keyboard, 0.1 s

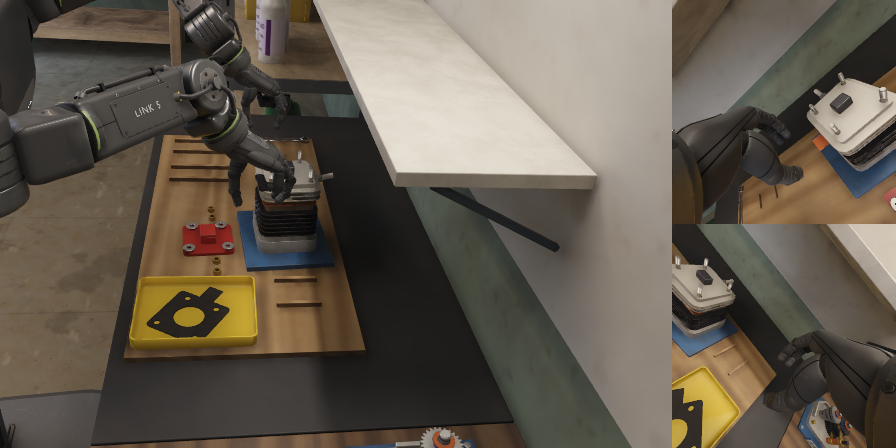R -68 484 810, 0 100 0, 92 0 39, 47, tips 13 10 104, 20 68 106, 6 69 105, -8 34 55, -18 33 50. L -93 525 1168, 3 100 0, -98 3 -17, 40, tips 12 -13 105, 20 -65 105, 6 -65 105, -8 -34 55, -18 -33 50. Base. Camera 751, 5 54 84, 100 -10 0

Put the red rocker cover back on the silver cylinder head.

R> a10 f12 w17 e1 L> a12 w18 e1 j1
